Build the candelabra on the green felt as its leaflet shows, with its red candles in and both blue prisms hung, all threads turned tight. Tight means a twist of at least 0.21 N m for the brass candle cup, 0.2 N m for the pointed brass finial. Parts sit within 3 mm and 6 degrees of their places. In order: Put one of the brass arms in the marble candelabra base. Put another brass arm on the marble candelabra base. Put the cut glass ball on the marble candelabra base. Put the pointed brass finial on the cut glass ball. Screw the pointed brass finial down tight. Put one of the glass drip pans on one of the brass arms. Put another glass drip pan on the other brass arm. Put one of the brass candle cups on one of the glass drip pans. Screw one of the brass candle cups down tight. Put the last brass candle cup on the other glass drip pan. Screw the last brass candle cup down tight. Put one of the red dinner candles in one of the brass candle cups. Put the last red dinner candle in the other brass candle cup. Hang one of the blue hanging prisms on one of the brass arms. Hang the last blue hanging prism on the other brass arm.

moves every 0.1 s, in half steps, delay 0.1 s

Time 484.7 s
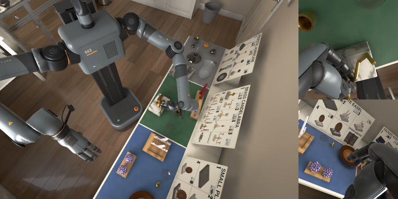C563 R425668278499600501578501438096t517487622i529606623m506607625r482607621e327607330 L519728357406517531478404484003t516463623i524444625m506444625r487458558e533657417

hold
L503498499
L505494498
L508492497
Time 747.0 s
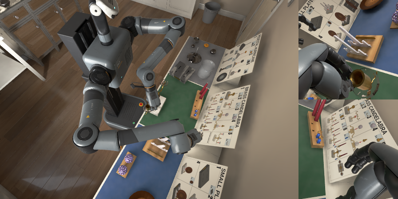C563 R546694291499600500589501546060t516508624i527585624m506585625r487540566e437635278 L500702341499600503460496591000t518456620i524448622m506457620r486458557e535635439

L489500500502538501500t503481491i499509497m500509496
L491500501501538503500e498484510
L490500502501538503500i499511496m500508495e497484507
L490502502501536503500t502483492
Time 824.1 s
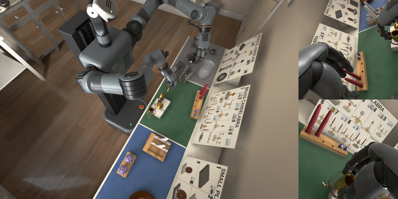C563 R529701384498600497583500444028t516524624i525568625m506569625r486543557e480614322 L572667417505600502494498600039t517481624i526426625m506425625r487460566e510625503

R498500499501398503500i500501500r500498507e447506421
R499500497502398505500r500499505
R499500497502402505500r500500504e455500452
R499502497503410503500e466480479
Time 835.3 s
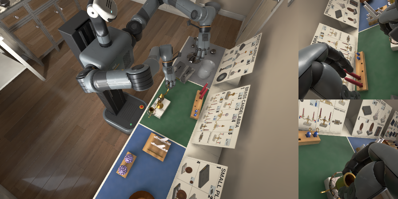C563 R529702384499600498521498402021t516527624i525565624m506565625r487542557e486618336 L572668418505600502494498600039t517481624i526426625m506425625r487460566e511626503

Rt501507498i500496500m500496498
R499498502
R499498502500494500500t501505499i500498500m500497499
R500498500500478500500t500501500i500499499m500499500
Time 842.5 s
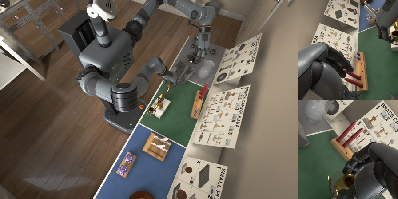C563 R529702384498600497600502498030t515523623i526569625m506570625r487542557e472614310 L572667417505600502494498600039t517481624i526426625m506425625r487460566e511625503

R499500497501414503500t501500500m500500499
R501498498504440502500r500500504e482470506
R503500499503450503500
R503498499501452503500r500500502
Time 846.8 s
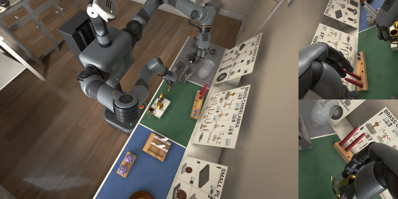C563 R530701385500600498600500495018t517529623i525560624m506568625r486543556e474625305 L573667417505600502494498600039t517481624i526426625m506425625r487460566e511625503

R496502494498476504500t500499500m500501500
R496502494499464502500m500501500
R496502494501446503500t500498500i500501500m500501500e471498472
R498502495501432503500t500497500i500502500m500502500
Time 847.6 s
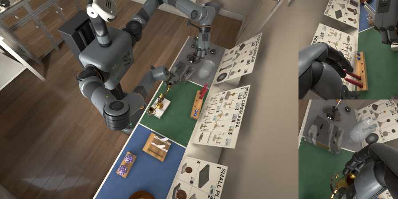C563 R529702384498600497580504560029t517525623i525566624m506573625r486543556e465623298 L572667417505600502494498600039t517481624i526426625m506425625r487460566e511625503

R500498500t500499500i500504500r500499505
R500498500500500500500t500498500m500499499
Ri500504500r500499505
R500500500t500502501i500499501m500496500r500498507
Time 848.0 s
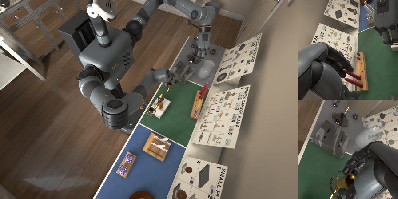C563 R529702384499600498575503566031t517524623i526569624m506572625r487542560e465621298 L572667417505600502494498600039t517481624i526426625m506425625r487460566e511625503

R501500498t500504500i500497500m500495500
R502500496t500504500i500496500m500495500
R502500496t500505500i500495500m500494500
Rt500501500m500495500
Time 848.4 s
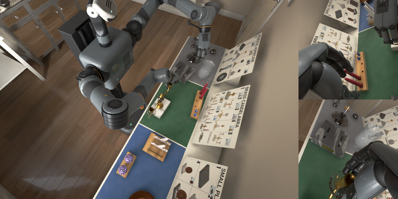C563 R529702384499600497575503566025t517526623i525567624m506568625r487540567e465621298 L572667417505600502494498600039t517481624i526426625m506425625r487460566e511625503

Rt500499500i500501500m500499500
Rt500510497i500496498m500495497r500500499
Rt502523493i499490497m500490495r500500497
Rt503531489i499486496m500486494
Rt503529489m500486494r500500497
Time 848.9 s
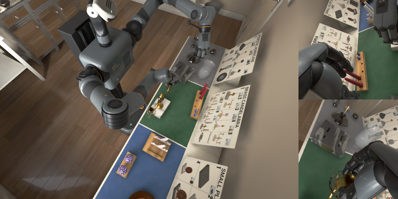C563 R529702383499600497575503566021t517528623i525565624m506566624r487540566e465621298 L572667417505600502494498600039t517481624i526426625m506425625r487460566e510625503

Ri499486495m500485494r500500497
Rr500500497
R500500500500504500500r500500497
R500500500500510500500
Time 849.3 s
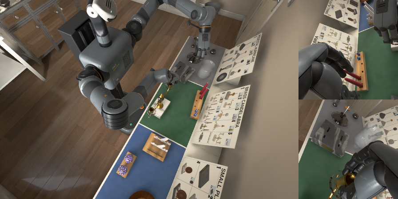C563 R529702383499600497575503566019t517529623i525564624m506566624r487540562e464621298 L572667417505600502494498600039t517481624i526426625m506425625r487460566e511625503

R500500500500516500500r500501497
R500500500500520500500
R499500502500522500500
R499500502498522499500i499487496r500501498
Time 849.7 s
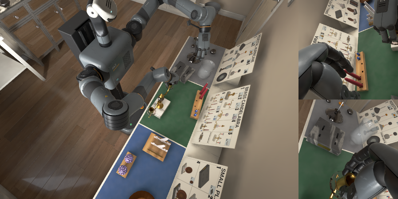C563 R529702383498600498582503557019t516529623i525564624m506566624r487541558e465622298 L572667417505600502494498600039t517481624i526426625m506425625r487460566e511625503

R499500502498522499500
R499500502500522500500
R500500500500518500500t508528489m500483493r500501500
R498500499500512500500
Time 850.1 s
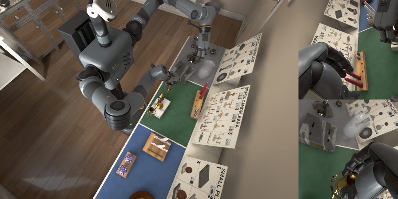C563 R529702384498600497590503543019t513529623i525563624m506566625r487542556e466624298 L572667417505600502494498600039t517481624i526426625m506425625r487460566e511625503

R497502501500508500500
R498502499500508500500t510529489
R498500499500508500500
R500500500500508500500
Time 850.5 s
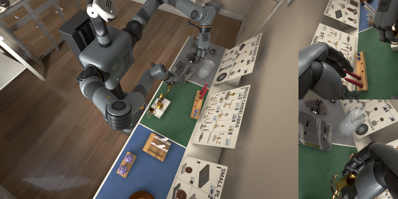C563 R529702384498600498593502537019t513529623i525563624m506566625r486543557e467625298 L573667417505600502494498600039t517481624i526426625m506425625r487460566e511625503

R500502500500508500500
R498500499500510500500
R497500501500510500500
R500500500500498500500t510529489
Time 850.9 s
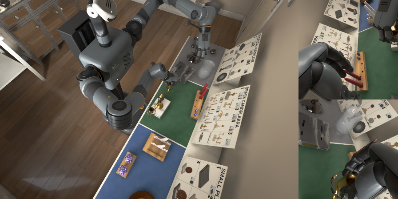C563 R529702384499600498595502532019t514529623i525563624m506566625r486543557e468625299 L572667417505600502494498600039t517481624i526426625m506425625r487460566e511625503

hold
hold
hold
hold
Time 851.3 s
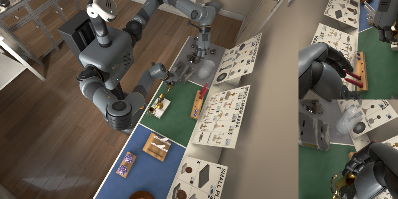C563 R529702384499600498594502533019t515529623i525563624m506566624r486543557e467625298 L572667417505600502494498600039t517481624i526426625m506425625r487460566e511625503

R500500500500504500500
R500500500500508500500t510530488m500484493
R499500502500510500500
R499500502500512500500
R500500500500514500500
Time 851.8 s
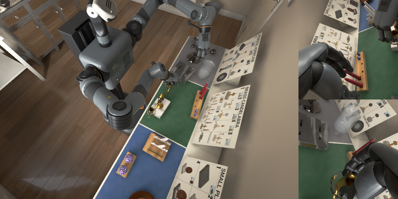C563 R530701384499600498596502530019t516528623i525563624m506566624r486543557e468625299 L572667417505600502494498600039t517481624i526426625m506425625r487460566e511625503

R500500500500514500500
R498500499500514500500t503527489m500483493
R498500499500514500500
R499500497498514499500t499522491m500482493
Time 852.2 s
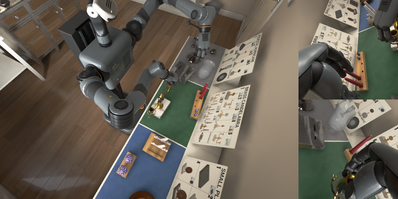C563 R530701384499600498598502521013t524534622i525561623m506566624r486543557e469626300 L573667417505600502494498600039t517481624i526426625m506425625r487460566e510625503

R499500497500514500500
R499500497500512500500
R497500497500512500500t498523491m500481492
R497500497500514500500
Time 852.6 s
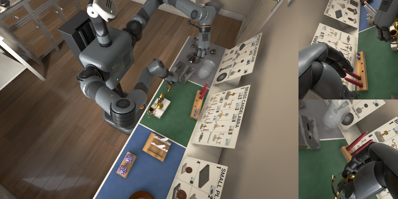C563 R530701384499600498599501511014t523533622i525560623m506567625r486543557e471626301 L573667417505600502494498600039t517481624i526426625m506425625r487460566e510625503

R497502497500514500500
R499502497499514502500i499493497e508492512
R498502495499512502500
R497502497500508500500
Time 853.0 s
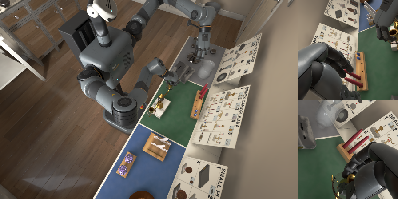C563 R530701384499600498600501502014t520533622i525559623m506567625r486543557e472626303 L573668418505600502494498600039t517481624i526426625m506425625r487460566e510625503

hold
Rt500523491i500495499m500480491
hold
R498500499500500500500
hold
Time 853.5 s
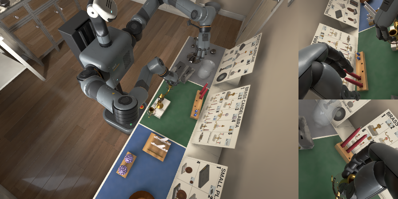C563 R530701384499600498600501499014t519533622i525558623m506568625r486543557e473625304 L573667417505600502494498600039t517481624i526426625m506425625r487460566e511625503

R499500497
Rt499523490
R498500499500500500500
hold
hold
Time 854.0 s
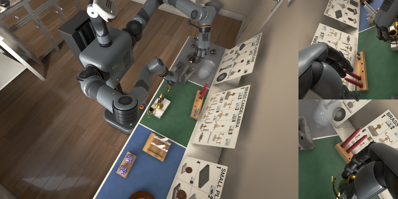C563 R530701385500600498600500499014t518533622i525558623m506568625r486543557e473625304 L573667417505600502494498600039t517481624i526426625m506425625r487460566e511625503

hold
Rt500522492i500496499m500481492
Rt500511496i500498499m500490496
Rt500499500i500501500m500499500
Rm500501500
Rt500499500i500502500m500501500
Rt500499500i500502500m500502500
Rt500497500i500503500m500503500
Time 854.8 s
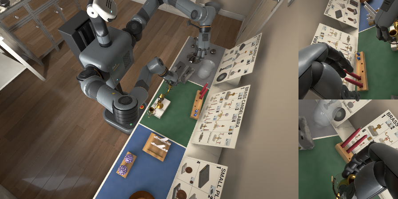C563 R530701385500600498600500499018t518530623i525560623m506570625r486543557e473625304 L572667417505600502494498600039t517481624i526426625m506425625r487460566e511625503

Rt499491500i501510501m500506499r500499504
Rt499492501i501513501r500498506
Rt499494501i501511501m500501500r500498507
Ri500504501m500497500r500499505
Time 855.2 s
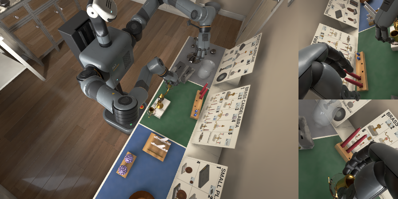C563 R530701384500600498600500499032t518524623i526569624m506575625r487542560e473625304 L572667417505600502494498600039t517481624i526426625m506425625r487460566e511625503

Rr500499504
Ri500498500
Ri500499500
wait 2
R497500497499482502500
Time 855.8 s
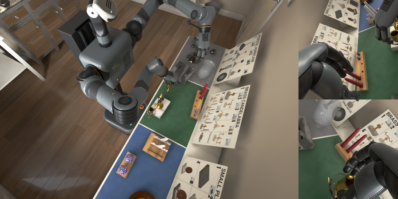C563 R530701384500600498600500499035t517521624i526573625m506573625r487540566e473625304 L572667417505600502494498600039t517481624i526426625m506425625r487460566e511625503

R496502494498464504500
R495502491501454503500
R496502494502452501500
R500500496502456501500e477492483
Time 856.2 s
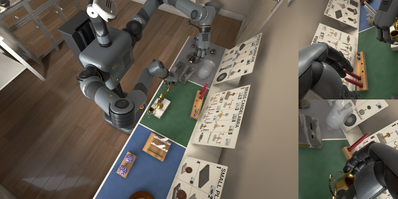C563 R529701383498600498598502521035t517521624i526573625m506573625r487540566e469626300 L572667417505600502494498600039t517481624i526426625m506425625r487460566e511625503

R501500498501466503500
R501498498500482500500
R498498499500494500500
R498500499
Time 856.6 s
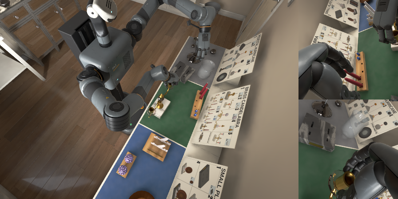C563 R529701383499600498589502545035t517521624i526573625m506573625r487540566e465624297 L572667417505600502494498600039t517481624i526426625m506425625r487460566e511626503

R500500500
R500500500500502500500t500503500i500496500m500497500
R499500502500508500500t500505500i499494500m500495500
R499500502500512500500m500495500
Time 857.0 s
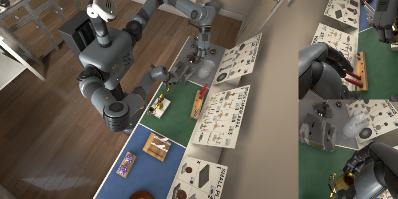C563 R529701383498600498589502545034t517522624i526572625m506572625r487540566e465624297 L572667417505600502494498600039t517481624i526426625m506425625r487460566e511626503

R500500500500516500500t500504500m500495500
R500500500500516500500t500504500i500500499m500495500
Rm500499500
Rt500499500i500498500m500499500
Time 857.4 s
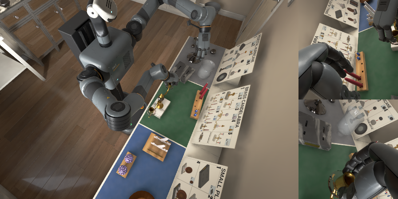C563 R529701383498600498594502535024t517527624i525568625m506567625r487540566e466625298 L572667417505600502494498600039t517481624i526426625m506425625r487460566e511626503

Rt501511497i499492499m500494497r500501499
Rt502522493i499487497m500488495r500500497
Rt502525491i499486496m500486494
Rt502520494i499489497m500490497r500500497
Rt502519494r500500497
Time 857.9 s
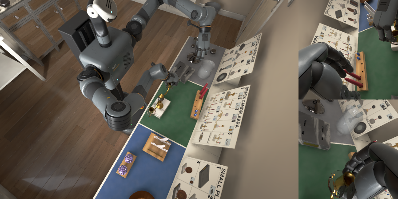C563 R529702383498600498594502535020t517529623i525567625m506565624r487540564e466625298 L573667417505600502494498600039t517481624i526426625m506425625r487460566e511626503

Rr500500497
Rr500500497
hold
Rm500491496r500501497
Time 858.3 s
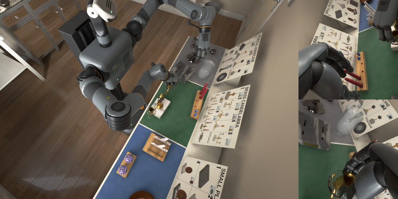C563 R529701383498600498594502535020t517529623i525567625m506565625r487540560e466625298 L572667417505600502494498600039t517481624i526426625m506425625r487460566e511626503

hold
R498500499
Rr500501499
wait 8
R499500497500506500500
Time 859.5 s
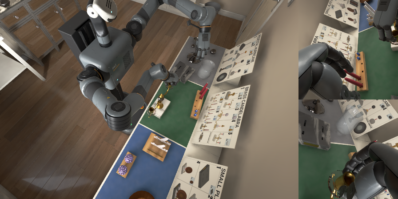C563 R529701383498600498594502535020t517529623i525567625m506565624r487542557e466625298 L573667417505600502494498600039t517481624i526426625m506425625r487460566e511626503

R499500497500514500500
R498500499498520499500t503522493i499487496m500489496r500501499
R498500499499524497500t504525491i499485495m500488495
R496500498501528498500t505527489i499484494m500486494
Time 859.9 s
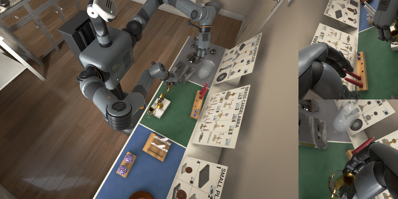C563 R529701383498600498597502526020t516529623i525567625m506565624r487542557e468626299 L573667417505600502494498600039t517481624i526426625m506425625r487460566e511626503

R496500498500528500500i499484495
R496500498498528499500e516492518
R496500498498528499500
R496502498500522500500
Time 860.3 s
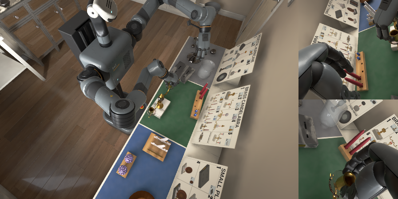C563 R529701383499600498600501506019t513530622i525566624m506566625r486543556e470626301 L573667417505600502494498600039t517481624i526426625m506425625r487460566e511625503

R496502498500514500500t510526490
R499498497500494500500
hold
hold
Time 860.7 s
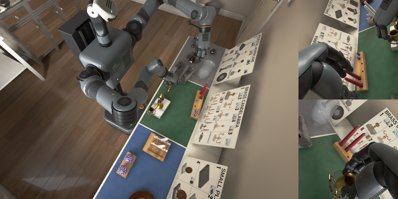C563 R530701383500600497600500500020t513530623i525566624m506566624r486543556e471626302 L573668417505600502494498600039t517481624i526426625m506425625r487460566e511625503

hold
hold
Rt505514496i499492498m500492497
Rt500501500i500500501m500499500
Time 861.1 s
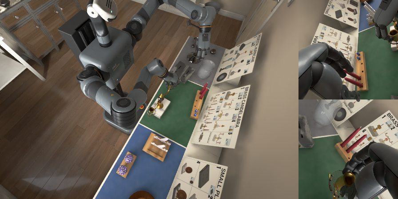C563 R530701382500600498600500502020t514530623i525566624m506566624r486543556e471626302 L573667417505600502494498600039t517481624i526426625m506425625r487460566e511625503

Rt500499500i500501500m500501500
Rt500499500i500501500m500501500
Rt501498499i500501499m500502499
Rt501498500i500502500m500503500
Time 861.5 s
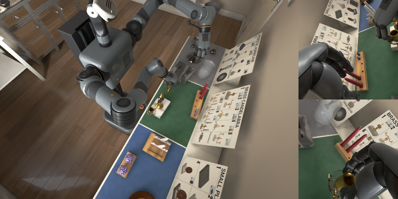C563 R529701382499600498600501501024t513528623i526569625m506568625r486543556e471626302 L572667417505600502494498600039t517481624i526426625m506425625r487460566e511625503

Rt502492500i501507499m500506500r500499504
Rt502493501i501506500r500497506
Ri500503500r500498507
Rr500499506
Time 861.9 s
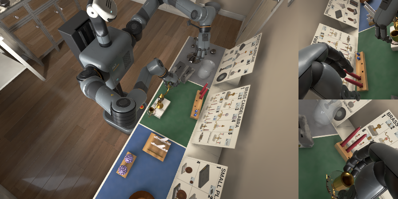C563 R529701382499600498600501501037t516521623i526575624m506573625r487541561e471626302 L572667417505600502494498600039t517481624i526426625m506425625r487460566e511625503

Rt501500500i500499500r500500504
Rr500500503
hold
hold
R500486500 L504504495500494500500t500494500i499506500m500506500
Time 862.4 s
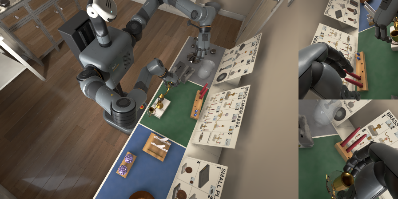C563 R529701382499600498600501501038t517520623i526574625m506574625r487540566e471626302 L572667417505600502494498600039t517481624i526426625m506425625r487460566e511625503

R500472500 L507508490500488500500
R500460500 L511512485500484500500
R500454500500498500500 L515516480500478500500t500493499i500504499m500503499
R501458498e487472501 L521520476497470501500t500499500i500501500m500501500
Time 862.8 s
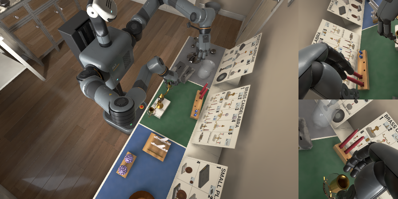C563 R530696383499600498600501501038t517520623i526574625m506574625r487540566e470623302 L574669415504600503486498599028t517476624i525431625m506431625r487460566e512626502

R501470498 L524524473497466501500
R500484500 L524526469498464499500i500499500
L527526468498462499500
L527526468498462499500
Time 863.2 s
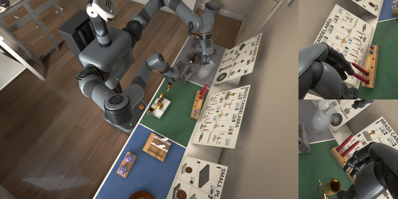C563 R530689382499600498600501502038t517520623i526574625m506574625r487540566e468619302 L579674410503600503463499593026t517474624i525432625m506432625r487460566e515627500

L527526468498462499500
L524526469498462499500
L526526470498462499500
L527526468498462499500
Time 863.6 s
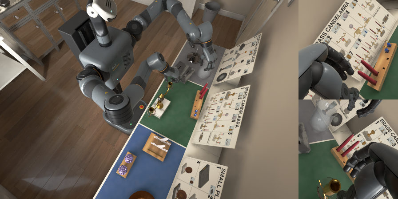C563 R530689382499600498600501502038t517520623i526574625m506574625r487540566e468619302 L585680403501600502438499579026t517475624i525432625m506432625r487460566e521631496

L527526468498462499500
L527526468498462499500
L526526470498464499500
L523526471498464499500
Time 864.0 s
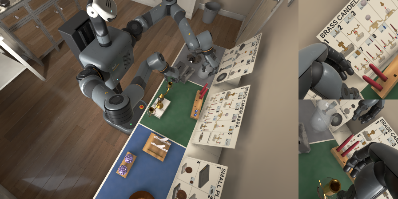C563 R530689382499600498600501502038t517520623i526574625m506574625r487540566e468619302 L591686396500600501419499558026t517475624i525432625m506432625r487460566e528636490

L523524473499466497500
L520530478501472498500
L514538482500480500500
L507536490500490500500e510510482
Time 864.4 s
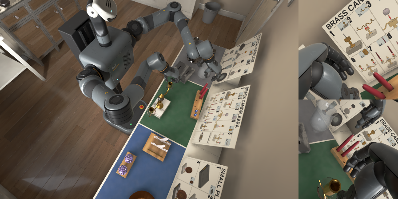C563 R530689382499600498600501502038t517520623i526574625m506574625r487540566e468619302 L596692390500600501407500537026t517475624i525432625m506432625r487460566e535641481

L502530496500496500500
L500516500
hold
hold
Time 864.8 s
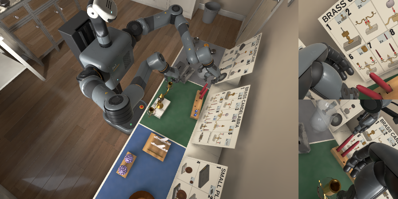C563 R530689382499600498600501502038t517520623i526574625m506574625r487540566e467619302 L597698389500600501405499532026t517475624i525432625m506432625r487460566e536643479

hold
L499508502
L499516502
L500528500498500499500
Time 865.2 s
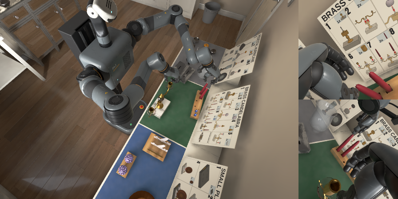C563 R530689382499600498600501502038t517520623i526574625m506574625r487540566e467619302 L597700389500600501405499532026t517475624i525432625m506432625r487460566e536643479

L502536501
L500542500
L500546500
L500544500
